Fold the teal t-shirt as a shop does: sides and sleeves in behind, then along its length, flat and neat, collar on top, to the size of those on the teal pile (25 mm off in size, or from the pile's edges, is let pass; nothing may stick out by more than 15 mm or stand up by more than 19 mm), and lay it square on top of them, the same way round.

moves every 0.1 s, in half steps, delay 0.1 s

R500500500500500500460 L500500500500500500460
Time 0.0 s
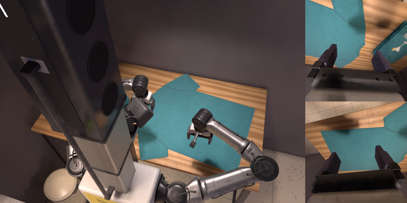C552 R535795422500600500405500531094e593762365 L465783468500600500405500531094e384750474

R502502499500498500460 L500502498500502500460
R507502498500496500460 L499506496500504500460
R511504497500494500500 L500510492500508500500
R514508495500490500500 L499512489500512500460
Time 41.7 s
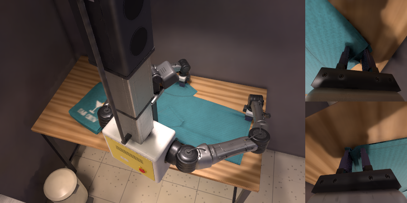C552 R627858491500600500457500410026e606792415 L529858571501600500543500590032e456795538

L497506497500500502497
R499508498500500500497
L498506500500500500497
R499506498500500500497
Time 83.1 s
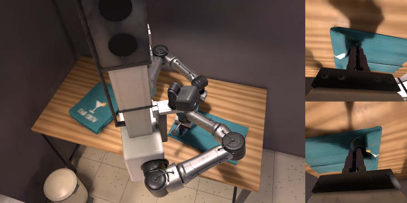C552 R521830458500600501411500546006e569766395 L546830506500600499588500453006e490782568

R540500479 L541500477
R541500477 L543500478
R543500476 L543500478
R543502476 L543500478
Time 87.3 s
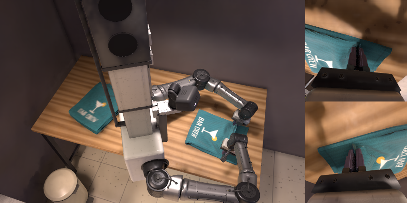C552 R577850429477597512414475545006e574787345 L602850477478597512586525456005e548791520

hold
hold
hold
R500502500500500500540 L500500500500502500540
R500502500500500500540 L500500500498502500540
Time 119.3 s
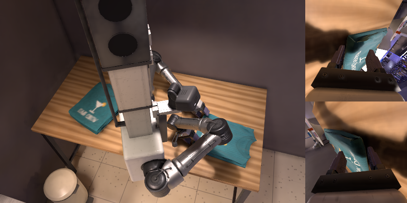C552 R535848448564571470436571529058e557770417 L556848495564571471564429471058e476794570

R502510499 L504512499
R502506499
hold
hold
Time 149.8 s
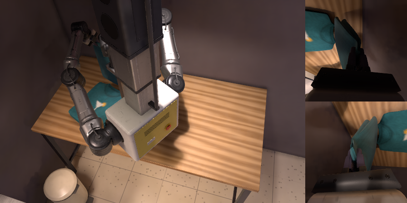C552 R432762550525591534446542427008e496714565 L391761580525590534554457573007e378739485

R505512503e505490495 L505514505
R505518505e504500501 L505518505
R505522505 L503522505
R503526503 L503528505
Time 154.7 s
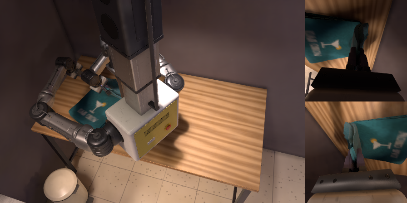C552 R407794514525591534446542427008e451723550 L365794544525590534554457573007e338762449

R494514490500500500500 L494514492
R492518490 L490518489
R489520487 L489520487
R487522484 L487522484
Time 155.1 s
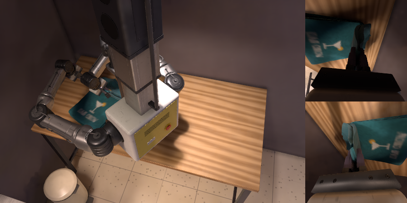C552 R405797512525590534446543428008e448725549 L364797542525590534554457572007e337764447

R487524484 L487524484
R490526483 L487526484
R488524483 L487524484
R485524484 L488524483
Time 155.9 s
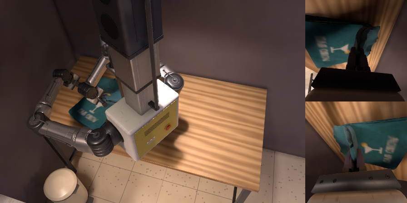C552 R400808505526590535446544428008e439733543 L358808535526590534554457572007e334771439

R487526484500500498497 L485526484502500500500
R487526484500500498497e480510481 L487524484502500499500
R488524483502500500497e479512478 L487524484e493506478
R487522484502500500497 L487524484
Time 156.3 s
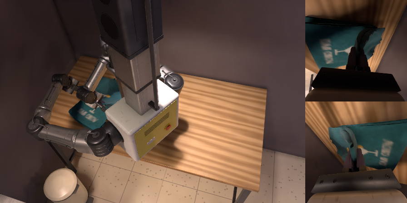C552 R397814501527589536446545428008e434736540 L356814531527590535554456572007e333774435

R487524484500500498497 L487522484502500499500
R487524484500500498497 L486524482
R486524480502498500497 L486526482
R486524482502500500500 L488524483
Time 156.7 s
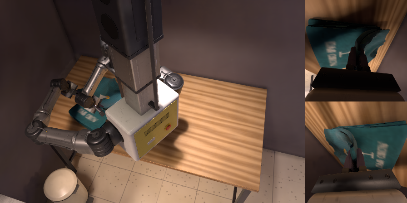C552 R394819497528589537447546429008e430741536 L353819528527589536553454571007e332776430

R487524484500500498500 L488524483502500499500
R487524484 L487524484
R488524483502498499497 L487524484502498499500
R488526483 L486524482502498499500
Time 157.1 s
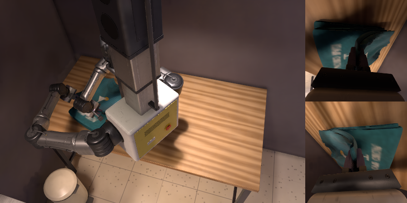C552 R391825493528588538447548430008e425746530 L350825524528588538553453571007e331780425

R486524482502500499500 L486524482502500499500
R486524482502500499500 L485524484502500499500
R486524482502500499500e486532480 L486524482502500499500
R486522482e489540485 L486522482
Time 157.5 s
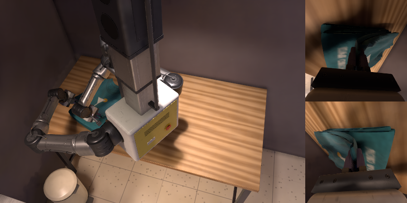C552 R388830490529587540448549430008e423750526 L347830520529587539552451570007e331782421

R486520482e489534485 L486520482500500498500
R486518482 L484518480
R486514480 L486514480
R488510483 L488510483
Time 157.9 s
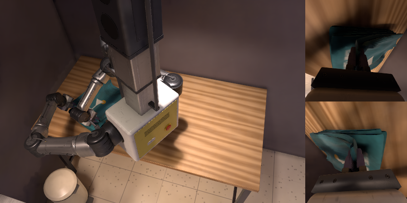C552 R385834486530587540448550431008e421757522 L344834516530587540552450570007e331784417

R489508487 L489510487
R490506489 L490506489
R494504492 L494504492
R497504495 L495502495
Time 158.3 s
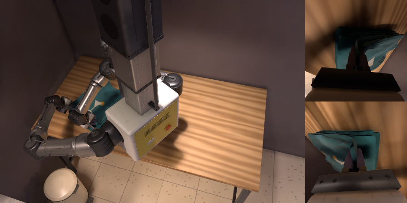C552 R383836483529587540448550431008e419759519 L342836513530587540552450570007e330785414

R499502498
hold
hold
R497500497 L496500499
R495500495 L494502499500500502500
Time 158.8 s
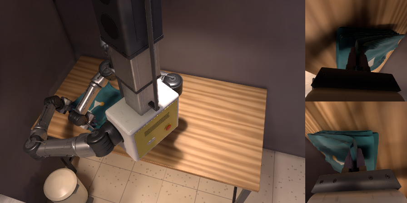C552 R383836482529587540448550431008e418760518 L342836513530587540552450570007e330785413

R494500492498498500500 L493502496
R494500490e500516498 L494502492498500501500
R494502490498500501500e503522503 L494502492
R494502492e503518503 L494502492498500501500
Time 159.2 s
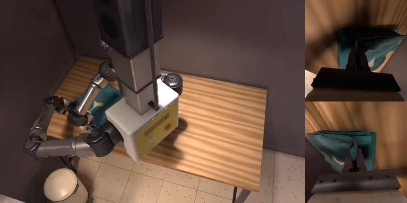C552 R382836481529587539448549430008e419763517 L340837512529588539553452570007e330785413

R493502494498500501500 L494502492
R495502495 L493500494500498502500
R497500495 L497498497
hold
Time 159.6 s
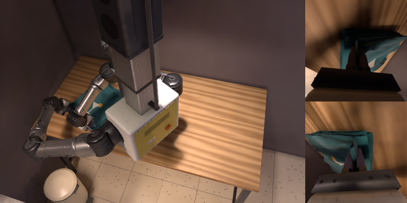C552 R380837480528588538447547429008e419764517 L339837510528588538553453571007e330785412

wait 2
R500500500500500500540 L500500500500500500540
R500500500500500500540 L500500500500500500540
R500500500500500500540 L500500500500500500540
R500500500500500500540 L500500500498500500540
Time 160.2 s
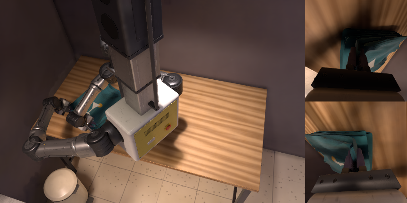C552 R380837479528588538447547429008e418764517 L339837510528588538553453571007e330784412

R500500500500500500540 L498500500498500500540
R500500500500500500540 L500500500500500500540
R500500500500500500536 L500500500502500500540
L500500500500500500533
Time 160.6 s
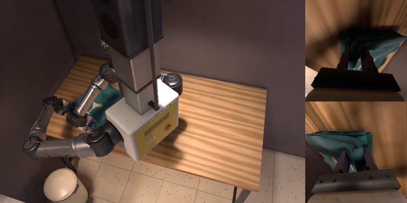C552 R380837479528588538447547429043e418764517 L339837510528588538553453571037e330784412

hold
hold
hold
hold
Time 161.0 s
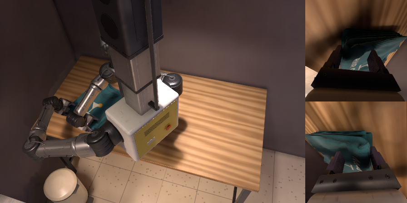C552 R380837479528588538447547429070e418764517 L339837510528588538553453571070e330784412

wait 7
R499498498498500501500 L499498496
R496496493 L496496493500502502500
R492492490495500503500 L492492490497502503500
R492486490495500505500 L492486490495500505500
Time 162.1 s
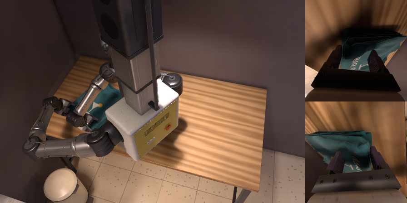C552 R380836479528589537447546429070e418764517 L339837509528589537553454571070e330784411

R494476492492500506500 L494478492490498506500e493474502
R495468495487500509500 L496468493487500509500
R496464499487500511500 L497462497487500511500
R500460502487500509500 L500460502487500509500
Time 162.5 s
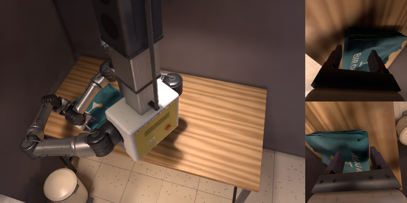C552 R379832477523592531445538426070e419762520 L337832507523592531555461574070e328779412

R505460505487500509500 L507460506487500509500
R509460513488500507500 L510460511487500509500
R514462518490500508500 L512462517490500508500
R516466520490500508500 L516466520490500506500
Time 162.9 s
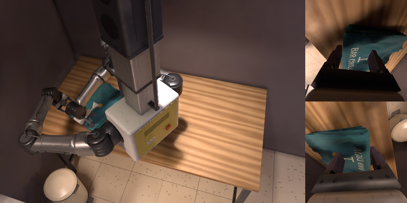C552 R379823478517596522443527423070e423757528 L338823508516596522558472577070e328773417

R516472520492500506500 L517472521490500506500
R517476523493500504500 L517476523492500506500
R518480525493500504500e528482536 L517478523492500506500
R520480528492500506500 L520480526492500506500
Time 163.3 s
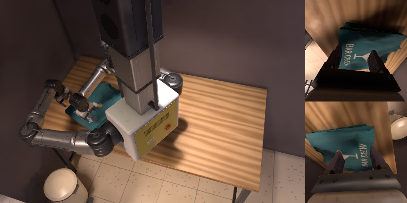C552 R383816483511598515442519421070e429754537 L342816513511598516559480579070e329769425

R523482531493500504500 L523482531492500506500
R525484531493500504500 L525484533493500504500
R525486531493500504500 L527486533495500505500e516482545
R525488533495500505500 L527486533495500505500
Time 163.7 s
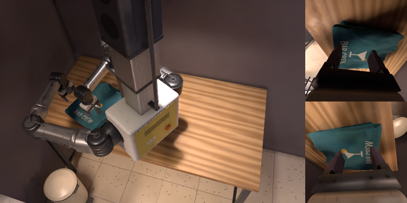C552 R388812489507599510441512420070e437751546 L346812520507599510559488580070e331767434

R525490533495500503500 L525490533495500505500
R525492533495500503500 L525492533495500503500
R525494533495500503500 L525494531495500503500
R523496532495500503500 L525496531495500503500
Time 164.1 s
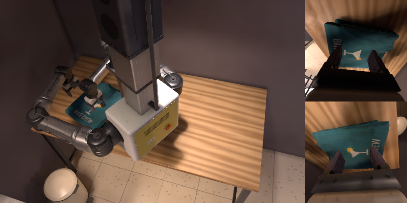C552 R393810497504600506441507420070e446750554 L352810527504600506560493580070e335764444

R525498533495500503500 L525496531495500503500
R525498531495500503500 L525496533497500503500
R523498531 L523498532497500503500
R522498528498500501500 L522498528497500503500
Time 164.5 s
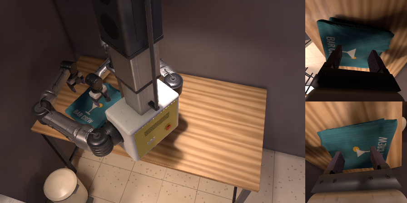C552 R399809504502600502441502420070e455751560 L358809534502600503560497580070e341763453

R519498523498500501500 L519498523
R516498520 L516498520498500501500
R509500513 L509500513
R506500508500500502500 L506500508
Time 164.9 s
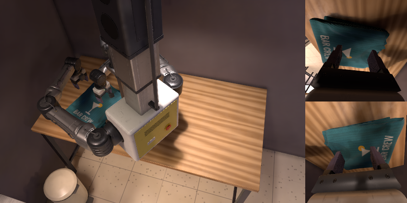C552 R403808509501600500441501420070e462751564 L362809540500600500560500580070e345762460

L501500502
R501500502 L501500502
hold
hold
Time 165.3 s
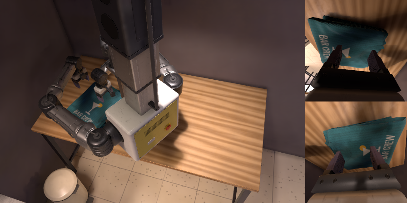C552 R404808510500600500441500420070e463751565 L362809541500600500560500580070e346762461

R501502502500500500497 L503500503500500500497
R505502505 L506502508
R512504511e513492505 L511504513
R517506516500500498497e518496509 L514506518e515498516
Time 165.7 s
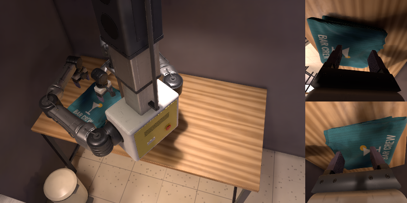C552 R404809511500600500441500420067e464752566 L363809542500600500560500580070e347762462

R522510520e526504511 L517508523e520496519
R523514524500500500497 L522508528500502500497
R526516527 L523514531
R527518525500500500497 L525516531500500500497
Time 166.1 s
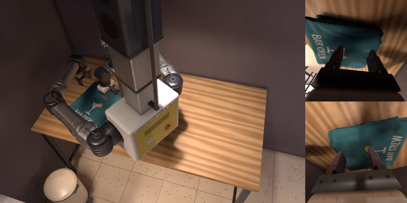C552 R408811516500600500441500420061e470752568 L367810547500600500560500580064e351762467

R527520525 L523518531
R525522525500500500497 L522520528502500500497
R523526524 L522524528
R521530522500500500497 L520528526500500500497
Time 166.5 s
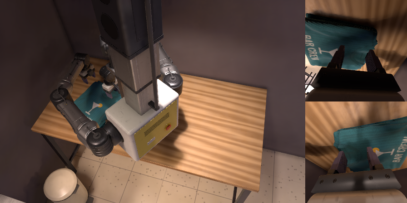C552 R414815521500600500441500420055e477754571 L372814554500600500560500580058e358765473

R518532519 L519530523
R517534516500502500497 L517532521500500502497
R515536514 L514536518
R512538511500500500497 L511538515500500500497
